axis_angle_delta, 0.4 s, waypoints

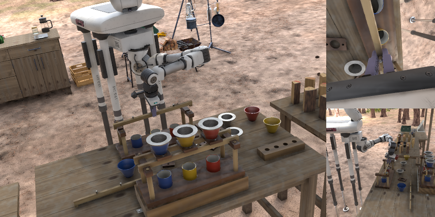R 543 -120 202, -20 8 -98, -96 19 22, 11. Base. Camera 1960 -832 1010, -79 43 -45, 53 84 -12

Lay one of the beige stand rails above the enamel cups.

position: 0.2 0.1 -0.4; rotation: -0.42 0.68 -0.60 0.8; gripper: 0.0
base: 0.0 0.0 0.0
